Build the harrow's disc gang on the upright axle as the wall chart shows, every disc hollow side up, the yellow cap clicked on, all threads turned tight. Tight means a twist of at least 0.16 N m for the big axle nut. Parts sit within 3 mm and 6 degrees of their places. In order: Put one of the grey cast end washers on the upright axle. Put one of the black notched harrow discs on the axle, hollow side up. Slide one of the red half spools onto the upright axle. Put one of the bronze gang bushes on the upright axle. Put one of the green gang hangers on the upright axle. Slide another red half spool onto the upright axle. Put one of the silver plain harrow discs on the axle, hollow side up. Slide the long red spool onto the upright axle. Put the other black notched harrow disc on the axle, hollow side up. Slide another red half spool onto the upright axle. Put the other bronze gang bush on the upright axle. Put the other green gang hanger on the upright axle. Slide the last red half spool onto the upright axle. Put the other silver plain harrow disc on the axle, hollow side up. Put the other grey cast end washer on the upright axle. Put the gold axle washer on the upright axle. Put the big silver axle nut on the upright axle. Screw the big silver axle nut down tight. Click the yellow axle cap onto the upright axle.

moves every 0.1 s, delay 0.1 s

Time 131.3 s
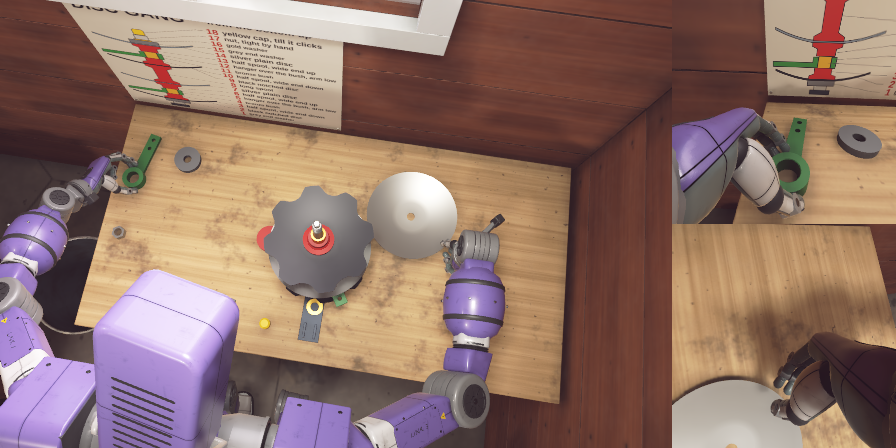C575 R570815318463577552545564438014t515533624i524561625m506562625r490540566e558757236 L372830369556582511515503401054t515489624i524420625m506420625r490459566e350755276

Li500505500m500505500
Li500505500m500505500
Li500505500m501500500
Li499505500m500499500
Lt500492500i499503500m500504499
Lt501477497i498510498m499512497r500500497
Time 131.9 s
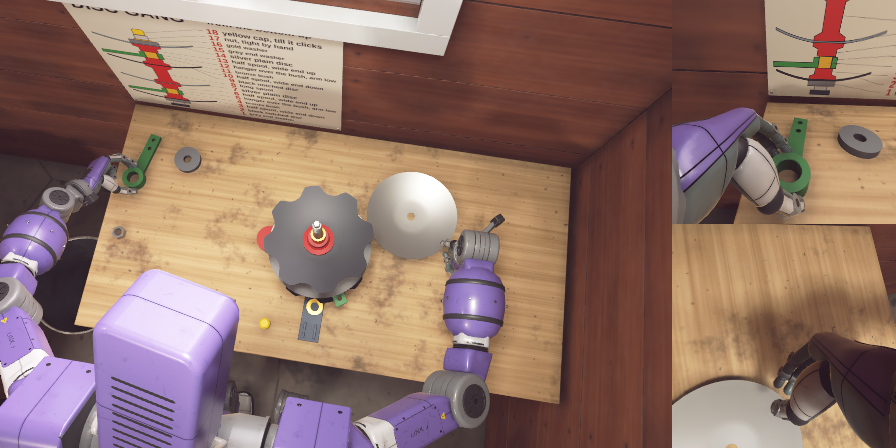C575 R570815318463577552545564438014t515533624i524561625m506562625r490540566e558757236 L372830369556582511515503401049t515489625i524425626m506424626r490459566e350755276

Lt503464492i498517496m499518494
Lt503461490i498520495m500520493r500500497
Lt504461489i497522494m500521493r500500497
L500499500r500500497
L501492500r500500497
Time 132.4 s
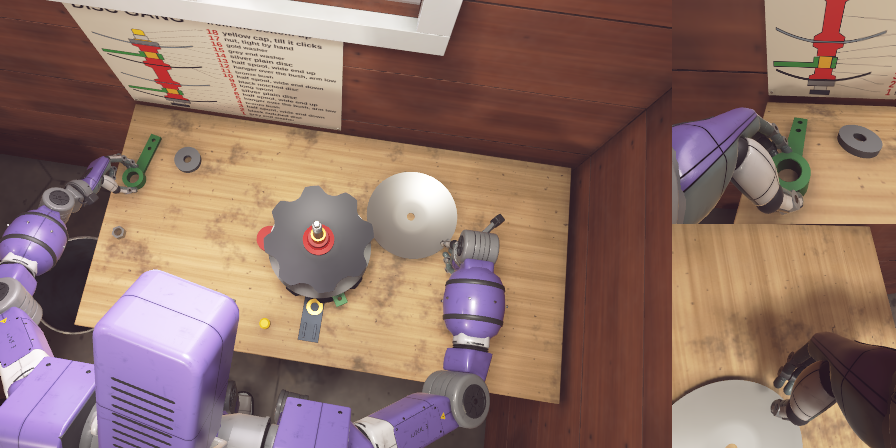C575 R570815318463577552545564438014t515533624i524561625m506562625r490540566e558757236 L372830369556582511515503401045t515486625i525426625m506426625r490459563e350755276

L501482500r500500497
L502466500501501499500
L504456498501502499500t503460488r500499497
L510450494500504500500e477460495
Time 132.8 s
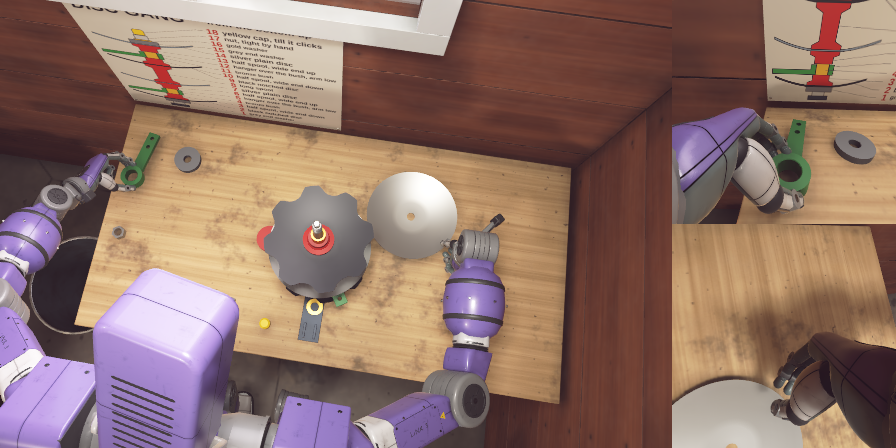C575 R570815318463577552545564438014t515533624i524561625m506562625r490540566e558757236 L372823368556582510515503401044t516486625i523426625m505427625r490459559e345749274

L515448489500505500500e478458494
L519451485501506499500t502461488r500499499e482465491
L522453484501508499500e486471490
L525452484500509499500
